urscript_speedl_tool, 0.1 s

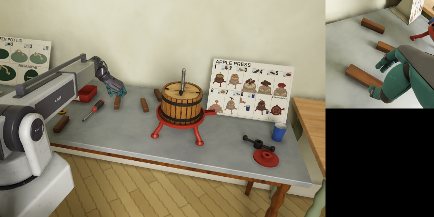R -238 698 1232, -12 97 20, 99 11 6, 41, tips 15 20 122, 23 76 123, 7 76 123, -8 32 78, -18 32 70. Base. Camera 771, 2 53 84, 100 -3 0

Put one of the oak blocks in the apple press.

speedl(in_tool([-0.017, 0.010, 0.086, 0.00, 0.00, 0.00]), a=5)
rq_move(143)
set_thumb([0.000, 0.000, 0.000])
set_index([0.000, 0.000, 0.000])
set_middle([0.000, 0.000, 0.000])
set_ring([0.000, 0.000, 0.000])
set_little([0.000, 0.000, 0.000])
set_base([0.000, 0.000, 0.00])
